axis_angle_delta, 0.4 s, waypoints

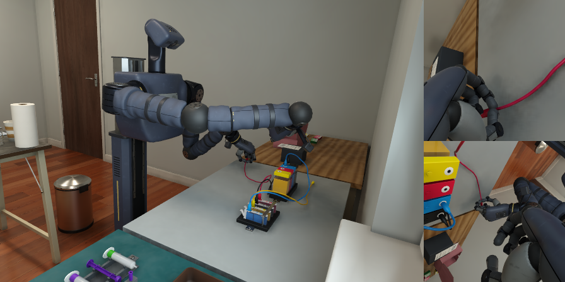R 590 115 239, 3 97 -23, -85 -10 -51, 6, tips 18 32 107, 18 63 108, 6 44 75, -10 40 66, -21 39 59. L 357 313 22, -12 35 -93, -91 -40 -4, 0, tips 17 -40 105, 19 -52 107, 7 -44 65, -10 -41 58, -21 -40 53. Base. Camera 858 -922 469, -48 84 -25, 86 51 6

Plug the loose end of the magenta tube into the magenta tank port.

right position: 0.0 0.0 0.0; rotation: -0.31 0.77 0.55 0.1; gripper: 0.7; thumb: 0.0 0.0 0.0; index: 0.0 0.0 0.0; middle: 0.0 0.0 0.0; ring: 0.0 0.0 0.0; little: 0.0 0.0 0.0
left position: 0.2 0.0 0.3; thumb: 0.2 -0.8 -0.4; index: 0.1 0.9 -0.5; middle: 0.0 -0.1 -0.2; ring: -0.1 -0.2 -0.2; little: 0.0 -0.1 -0.1
